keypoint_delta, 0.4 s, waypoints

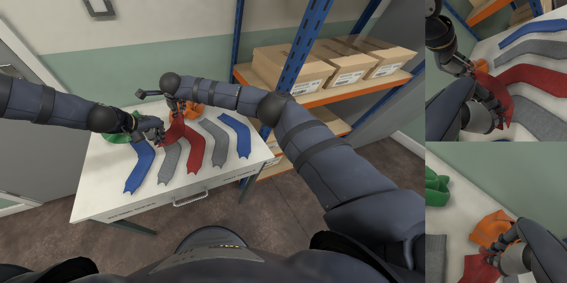R -170 429 503, 0 100 1, -28 -1 96, 0, tips 16 37 125, 22 50 126, 7 50 126, -12 47 121, -28 49 109. L -203 429 344, 2 100 3, -55 3 -84, 0, tips 16 -37 125, 22 -50 126, 5 -48 126, -12 -47 122, -28 -49 109. Base. Head -5 52. Camera 1332, 0 79 62, 100 0 0

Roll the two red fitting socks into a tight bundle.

R500500500500499500500499500t504538480i497478489m498487493r500500500l500500500 L500500500t504462480i497522489m500511494r500500500l500500500 B500500500 E500500
